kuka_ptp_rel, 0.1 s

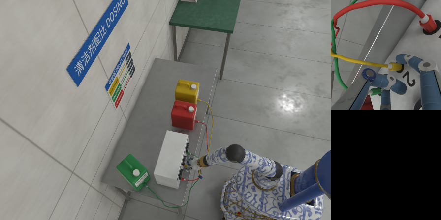R joints -13 42 -13 124 -22 -16 28, 554 14 854, 50 1 -87, 87 1 50, 43, tips 0 27 106, 27 15 146, -27 15 146. Torso joints 583. Base. Camera 437 564 2559, 21 -49 -85, -95 -29 -8

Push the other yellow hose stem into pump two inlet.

PTP_REL {A1 -0.91, A2 -2.08, A3 -0.50, A4 1.27, A5 0.53, A6 1.47, A7 -0.03}
GRIP(41.9)
SET_thumb({thumb_x 0.0, thumb_y -12.5, thumb_z 2.6})
SET_index({index_x 5.0, index_y 3.5, index_z 0.0})
SET_middle({middle_x -5.1, middle_y 3.6, middle_z 0.1})
